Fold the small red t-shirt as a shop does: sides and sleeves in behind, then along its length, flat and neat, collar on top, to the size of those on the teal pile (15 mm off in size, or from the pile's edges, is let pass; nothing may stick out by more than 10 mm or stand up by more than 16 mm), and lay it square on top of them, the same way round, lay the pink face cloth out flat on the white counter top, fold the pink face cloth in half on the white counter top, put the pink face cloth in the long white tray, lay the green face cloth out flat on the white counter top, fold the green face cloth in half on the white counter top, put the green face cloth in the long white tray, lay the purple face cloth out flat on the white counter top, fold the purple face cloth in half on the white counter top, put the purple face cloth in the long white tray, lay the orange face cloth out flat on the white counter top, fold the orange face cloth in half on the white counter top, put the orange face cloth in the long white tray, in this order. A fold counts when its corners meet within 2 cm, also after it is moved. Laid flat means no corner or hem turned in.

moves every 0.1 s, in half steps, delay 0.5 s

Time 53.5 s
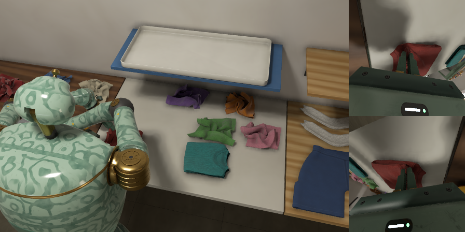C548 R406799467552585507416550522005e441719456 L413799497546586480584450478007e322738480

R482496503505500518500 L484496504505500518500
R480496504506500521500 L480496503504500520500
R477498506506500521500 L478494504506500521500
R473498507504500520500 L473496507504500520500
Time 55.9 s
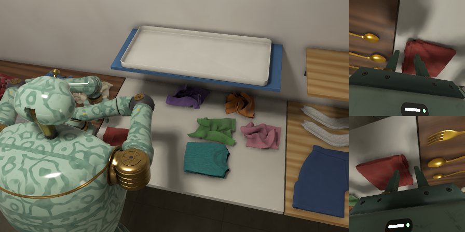C548 R395786470510598517403505525040e461717459 L403786500504599490597494475040e331718488

R584504477501500504500e593502469 L584502477501500504505
R582508478e585504467 L580508478
R577512479501500502500e580506463 L573512478501500502500
R566518482501500504500 L564518482503500505500
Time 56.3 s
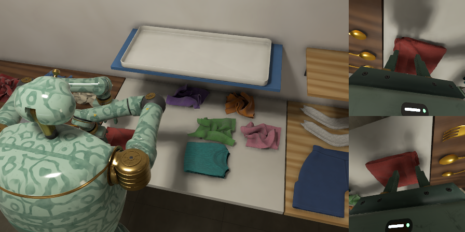C548 R410785466507598518403503525046e477716457 L417785496500600491597497475043e347717489

R557520484501502504503 L555520485
R546524487501502504500 L543524488501500502500
R534526489501500502500 L532526491501500502500
R525526493501500502500 L523526494501500502500
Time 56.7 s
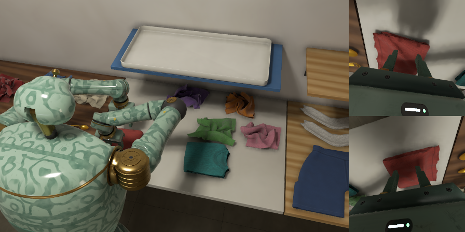C548 R427787461504598519403499524046e495717450 L434787492497600491597500475048e365718485

R518522495 L514522494501500502500
R509512497499500502500 L507512496
R502504499 L502504499
R500500500
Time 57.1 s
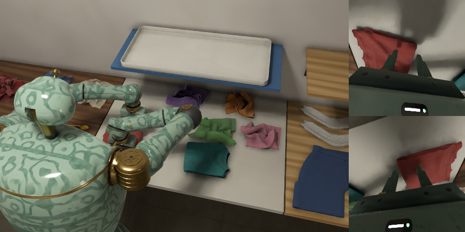C548 R437792459501598520403496525049e506719442 L444791490494600492597504475048e377722480

hold
hold
R498506499 L500506500
R498514499 L500514500
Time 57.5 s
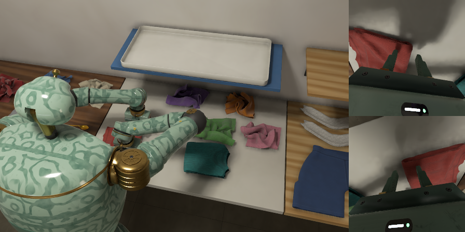C548 R439795458500598520403495525049e509721440 L446795489493599492597505475048e381723477

R498520499 L498520499
R498524501 L498522499
R496526501 L499526498
R496526501 L501526498
R496522499 L500522500
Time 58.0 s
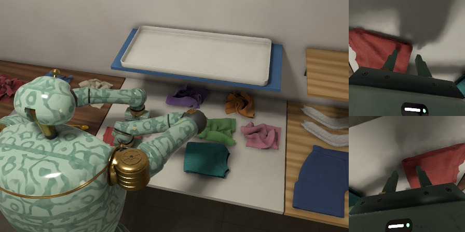C548 R439796458500598520403495525049e509722440 L446796489493599492597505475048e381724477

R498516499 L498516499
R498510499 L498510501
hold
hold
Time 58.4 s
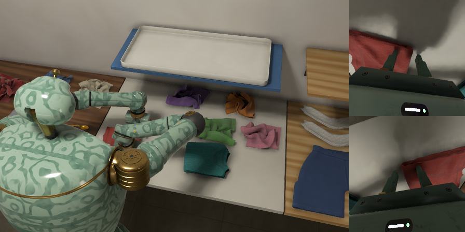C548 R439801458500598520403495525049e507725440 L446801489493599492597505475048e382727476

hold
hold
R498506499503500505500 L496504501502500507500
R496506501503500511491 L493506502504500514492
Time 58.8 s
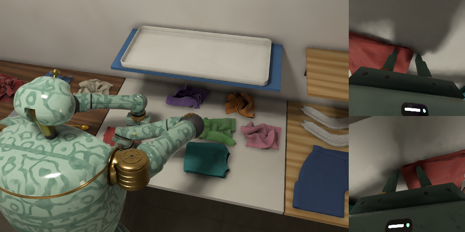C548 R438803458499598520403494525048e507726440 L446803489493599493597505475048e382729475

R494506500503500511500 L493504502502500513500
R494504500500500506493 L493502502502500507490
R493504502501500504500 L493502502501500504500
R496504501499500502490 L493502502501500502490
R496502501501500502490 L491502502501500504490
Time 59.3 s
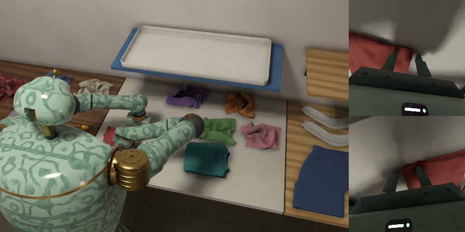C548 R438804458497598521404491525048e509727438 L446803489490599494597508475048e385728473

R496504501501500502492 L493502502501500504492
R496504501501500504500 L493502502
R496504501499500504492 L494504500501500502493
R494504500 L491504502501500504500
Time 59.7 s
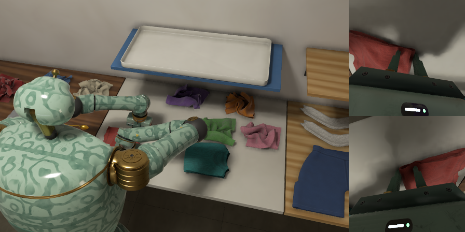C548 R436804459491597523404485525025e510728436 L444803490484599495596514476025e387728472

R494504500499500502494 L491504502501500504494
R494504500501500504494 L491504502501500504500
R496506501 L491504502
R496506501
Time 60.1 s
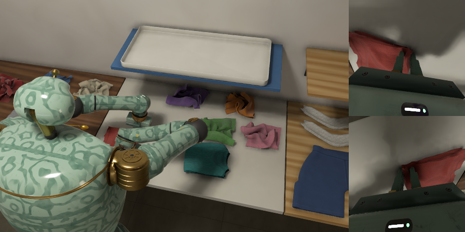C548 R435803459488596524405482525012e510729436 L443803490482598496596517476013e387728472

L495504503499500502500
hold
hold
hold
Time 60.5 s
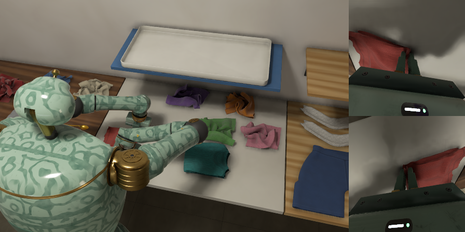C548 R434803459486596524405480525008e511729435 L442803490479598497595520476009e387728472

hold
hold
R498488499 L498486501501500498500
R496470499499500498500 L495468503
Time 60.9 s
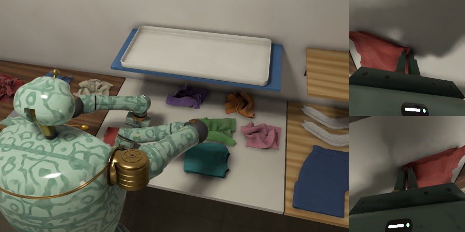C548 R434803460486596524405480525008e510729436 L441803490478597496595521476009e387728472

R494456500 L493456504499500496500
R491450502499498496500 L493450502499500496500
R489446501499498496500 L491448502499500496500
R485446502497500495500 L489446503497500495500
R482444503497500495500 L484444504498502493500
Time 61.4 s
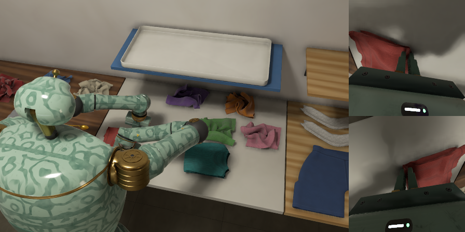C548 R433800460486596523405480525008e510728436 L441800490479598496595520476008e386726474

R480444503498500493500e480470523 L482444505498500493500
R479444502500500494500e474468524 L480444504499500496500
R478446504500500494500 L479444506499500496500
R478446504497500495500 L477446506498500493500
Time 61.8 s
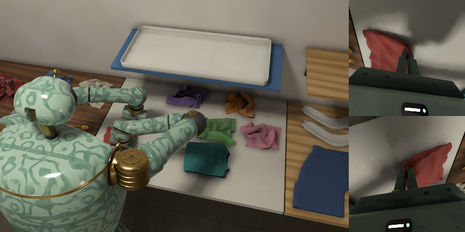C548 R431790460489597523404484524008e508721441 L439790491482598496596516476008e380720479

R475448505497500495500 L475446505498500493500
R476448503498500493500 L477448506497500495500
R479450502498500493500 L479450506497500495500
R480452503497500495500 L482452505497500495500
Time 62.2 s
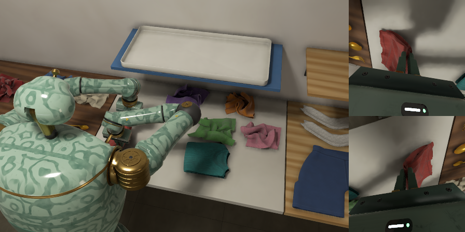C548 R427778461494597522404488524008e502713446 L435778492486599495596512475008e372713484

R484454504497500495500 L482452503500500494500
R487456502500500494500 L486456504499500496500
R489458501500500494500 L489458503499500496500
R492462500499500496500 L493462502499500496500
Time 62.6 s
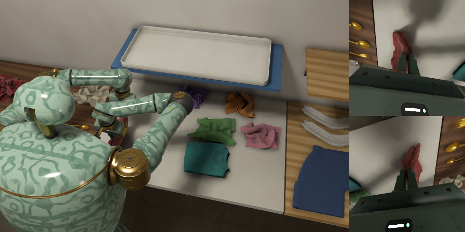C548 R423767462498598520403493525008e496705450 L431767493491599493597507475008e364706487

R496464501499500496500 L496464501499500496500
R496468499499500498500e489480501 L498466499499500496500
R499472498499500498500e494486500 L501470498
R501482498499500498500e494490500 L501482498499500498500
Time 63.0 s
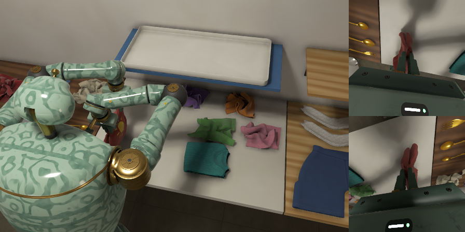C548 R420758463502598520403497525008e491697452 L428758494495600492597503475008e359701488

R501492498e500496500
hold
hold
hold
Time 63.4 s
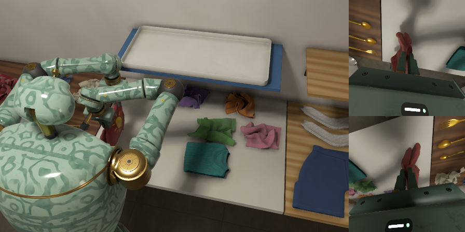C548 R419752463504598519403499525008e489693453 L427751494498600492597500475008e357697488

hold
hold
hold
hold
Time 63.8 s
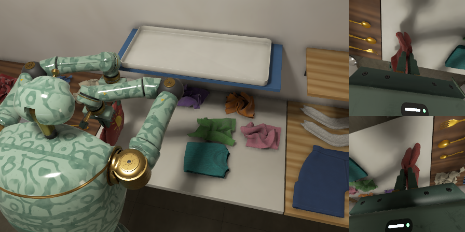C548 R419751463505598519403500525008e489692452 L427750494498600491597500475008e356697488

hold
hold
hold
hold
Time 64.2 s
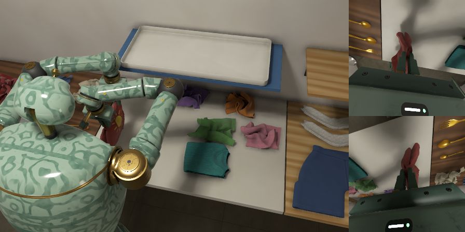C548 R419751463505598519403500525008e489692452 L427751494498600491597500475008e356697488

hold
hold
hold
hold
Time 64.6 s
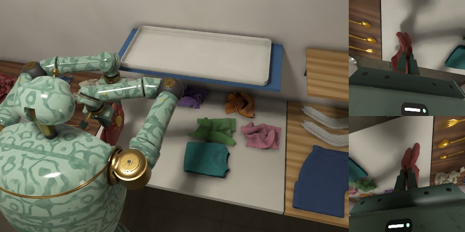C548 R419751463505598519403500525008e489692452 L427751494498600491597500475008e356697488

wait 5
B500499500
B500494500
B500486500
B500477500
B500469500
B500462500
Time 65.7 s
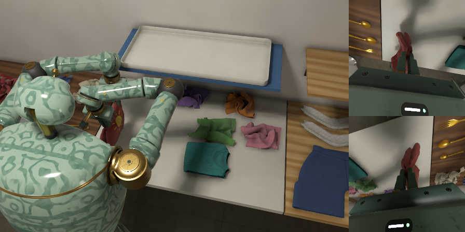C548 R419751463505598519403500525008e489692452 L427751494498600491597500475008e356697488

B500456500
B500450500
B501445500
B501441500
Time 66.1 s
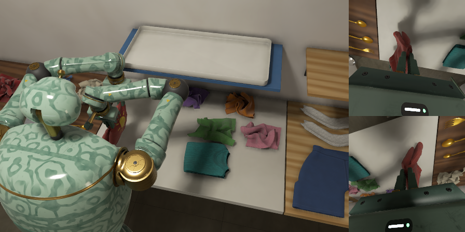C548 R427751461505598519403500525008e497692450 L435751492498600491597499475008e365697486

B500438501
B500437501
B500437500
B500438500
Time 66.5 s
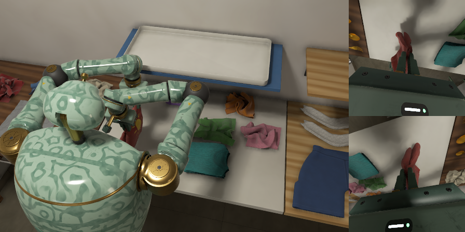C548 R447751456505598519403500525008e517692445 L455750487498600491597499475008e384697481

B500440500
B500443500
B500448500
B500453500
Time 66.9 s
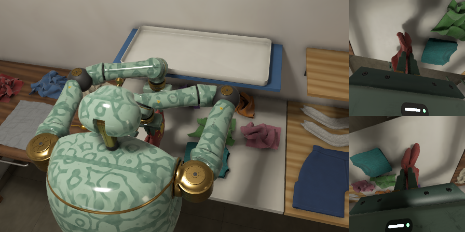C548 R472751450505598519403500525008e542692439 L480750480498600491597500475008e410697474

B501459500
B501466500
B500474500
B500482500
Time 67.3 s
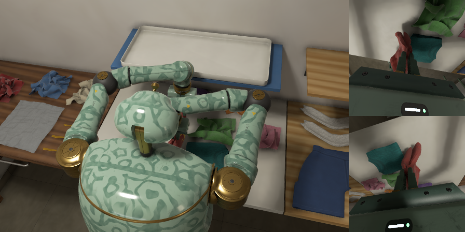C548 R496751444505598519403500525008e565692433 L504751474498600491597500475008e433697468

B500491500
hold
hold
hold
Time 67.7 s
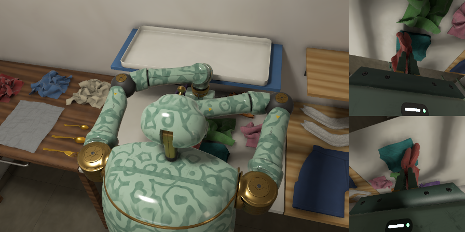C548 R510751440504598519403500525008e580692429 L518751471498600491597500475008e447697465

hold
hold
hold
hold
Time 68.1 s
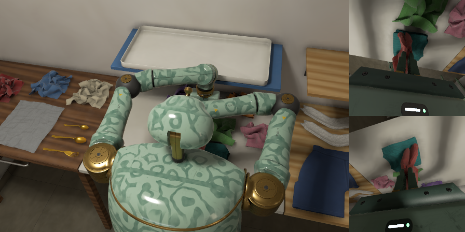C548 R512751440505598519403500525008e582692429 L520751470498600491597500475008e449697464

hold
hold
hold
hold
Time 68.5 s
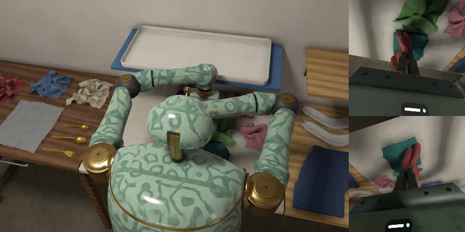C548 R512751440505598519403500525008e582692429 L520751470498600491597500475008e449697464

hold
hold
hold
hold
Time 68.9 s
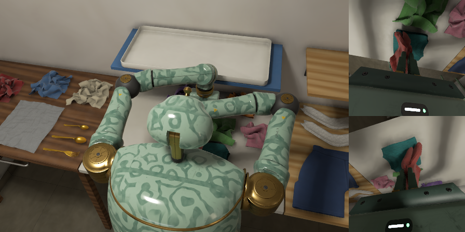C548 R512751440505598519403500525008e582692429 L520751470498600491597500475008e449697464

R514500496 L514500496
R530502490500498500500 L528500492500498500500
R544502486500496500500 L539502489500496500500
R548502485500496500500 L543502488
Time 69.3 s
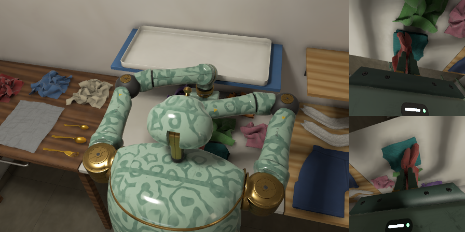C548 R512751440505598519403500525008e582692429 L520751470498600491597500475008e449697464

R550502486500496500500 L548504487500496500500
R553502484 L550504486
R558502482498496499500 L553504484502496499500
R560504482498496499500 L555502485502496499500
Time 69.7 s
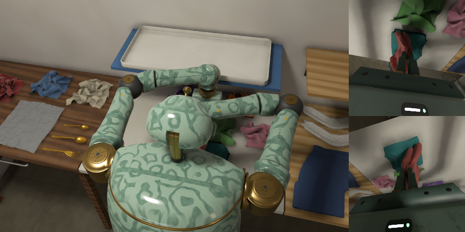C548 R517751438504598519403500524008e587692426 L525751469498600491597500476008e454697463

R558504482501496498500 L552502486500496500500
R555504483501496498500 L550504486500496500500
R551502484 L548504487500496500500
R548502485498496499500e543508452 L545504488502496499500
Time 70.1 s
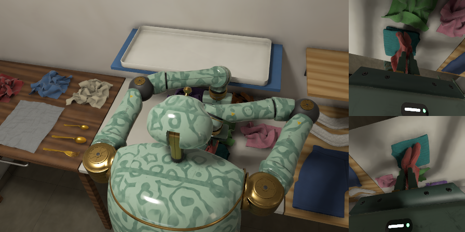C548 R529752435503598519402499521008e599693419 L535752466498600491598500479008e465697460

R544502486e538510455 L541502489502496499500
R537502488 L532502491
R519500493500498500500 L518502495500498500500
R505498497
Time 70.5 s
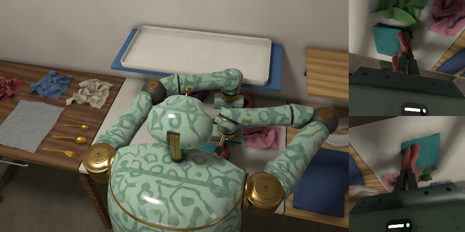C548 R540753432503598519402500519008e610693409 L546753464498600491598500482008e476698454

L500498500
hold
hold
hold
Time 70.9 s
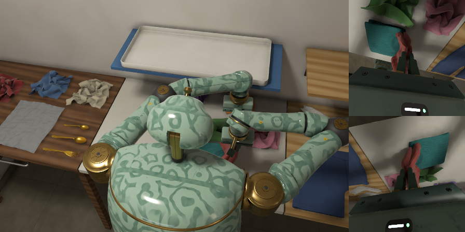C548 R548753430503598519401499517008e616695401 L553753462498600492599500483008e483699449

hold
hold
hold
hold
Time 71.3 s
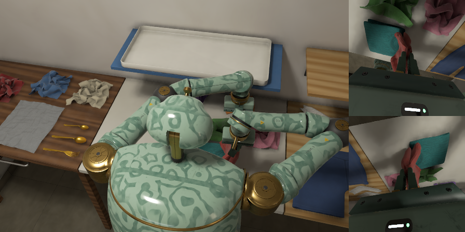C548 R548753430503598519401499516008e616695401 L553753462498600492599500484008e484699449

hold
hold
hold
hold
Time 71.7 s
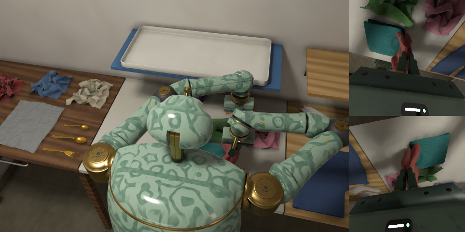C548 R548753430503598519401499516008e616695401 L553753462498600492599500484008e484699449

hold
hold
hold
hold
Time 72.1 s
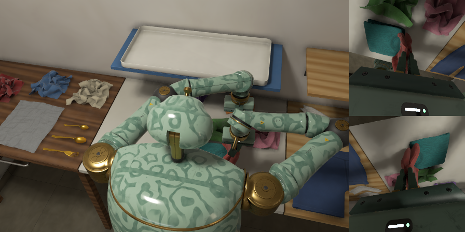C548 R548753430503598519401499516008e616695401 L553753462498600492599500484008e484699449

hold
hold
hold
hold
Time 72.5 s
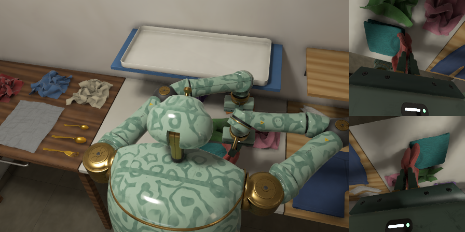C548 R548753430503598519401499516008e616695401 L553753462498600492599500484008e484699449

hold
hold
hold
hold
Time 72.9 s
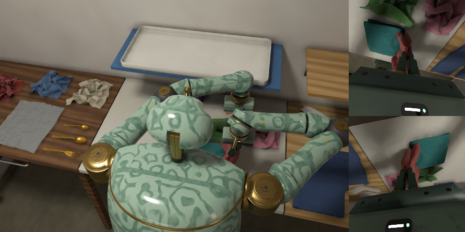C548 R548753430503598519401499516008e616695401 L553753462498600492599500484008e484699449

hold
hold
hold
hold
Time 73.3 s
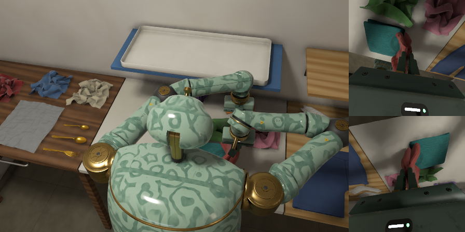C548 R548753430503598519401499516008e616695401 L553753462498600492599500484008e484699449

R520500496499500489500 L518500497498500491500
R538500492497500480500 L537500494497500482500
R543502490496500478500 L544502492496500478500
R538504491496500480500 L537502494498500479500
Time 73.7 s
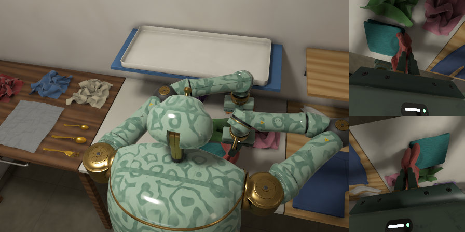C548 R548753430503598519401499516008e616695401 L553753462498600492599500484008e484699449

R529504494496500480500 L528506496498500479500
R520506496496500478500 L521506498498498479500
R512514495496500478500 L513514498496500480500
R507522498497500480500 L506522500497500480500
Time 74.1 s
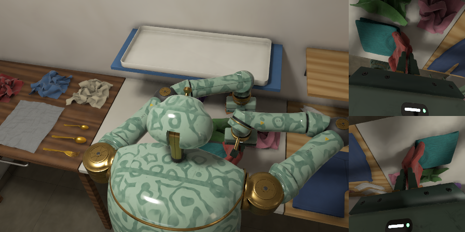C548 R554754429513598518402510516008e616692401 L559753461508599490598490484008e484701449

R502524499496500484500 L502524501499500483500
R498520499498502487500 L498520501498498487500
R487512500498500491500 L489514503498500491500
R477506501498500493500 L478506504500500494500
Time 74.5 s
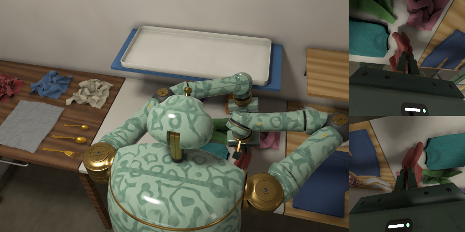C548 R559756428527595515404525516008e613689404 L564755460522597487596476484008e481704451

R468502503 L467502505499500496500
R461502505499500498500 L460502507499500496500
R457502506499500498500 L458502508
R457502506499500496500 L458502508501500498500
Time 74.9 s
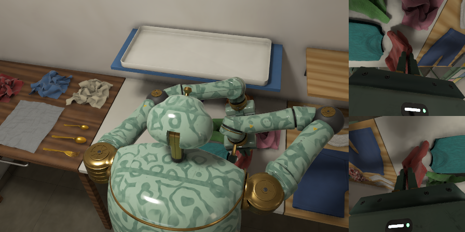C548 R559760429536592514407534515008e608689410 L564760460531594486593467484008e475709455

R461504505 L460502507501500498500
R465506504501500498500e463512526 L463506506499500496500
R468508503501500498500e463514525 L467508505
R468510503499500496500e459512525 L467512505499500498500
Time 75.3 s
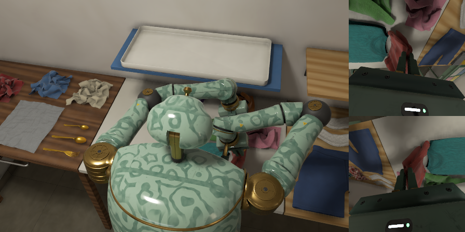C548 R551761430538592513408536515008e599689418 L556761461534593485592463485008e465711460

R470514503 L467512507501500498500
R470514503499500498500 L467514507501500498500
R472516504499500498500 L469516505501500498500
R472516504499500498500 L471516506499500498500
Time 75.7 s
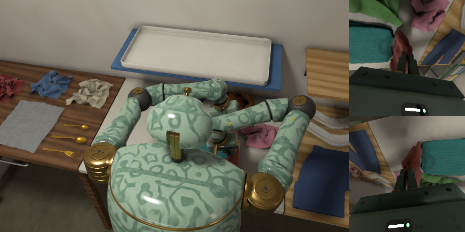C548 R543762431540591513409538515008e591690424 L549762463537592485591461485008e456713463

R472518502499500498500 L471516506
R472518502 L472518504501500498500
R474518503501500498500 L474520505501500496500
R474520503501500496500 L474522505
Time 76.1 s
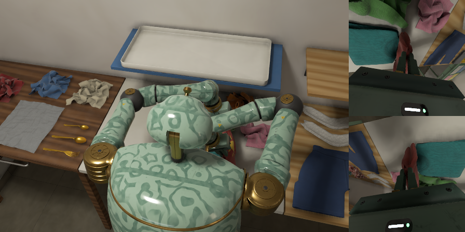C548 R537765432542590512410541515008e583693429 L542765464538591485590460485008e449715464

R474522503 L474522505499498498500
R474522503499500498500 L474522505
R476522503499500498500 L474522505501500498500
R476522503 L474522505501500498500
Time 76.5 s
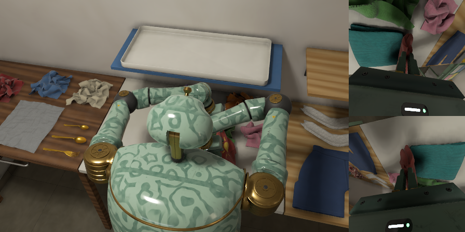C548 R531769433544589512410542515008e576696432 L537769465540590485589458485007e442718464

R476522503499500498500 L475522505
R476522503e471524506 L475522505501500498500
R476524503501500498500e475526505 L475524505
R476524503501500498500 L478522504499500496500
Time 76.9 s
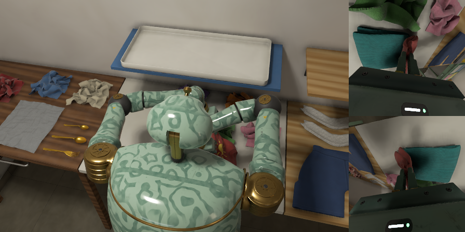C548 R526774434546588512412544515008e568699434 L531774465542590484589456485007e436722464

R477524501 L478522504
R479524502499500498500 L476524503
R479524502499500498500 L478524504501500498500
R479524502499500498500 L478524504501500496500
